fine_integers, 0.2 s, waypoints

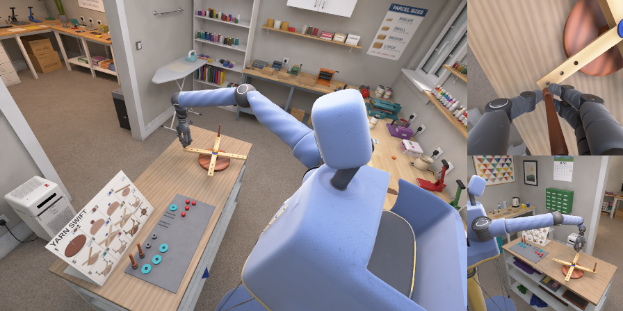R 1004 -333 135, -6 0 -100, -99 9 6, 7, tips 0 -14 175, 15 15 177, -15 15 177. Base. Camera 89 475 1093, 40 -65 -65, -78 -61 13
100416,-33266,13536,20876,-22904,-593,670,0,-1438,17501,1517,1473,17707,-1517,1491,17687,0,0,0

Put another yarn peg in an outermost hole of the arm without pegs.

100275,-33513,13359,20861,-22878,-742,0,0,1158,16107,1517,-812,16620,-1517,-697,16692,-1,1,0
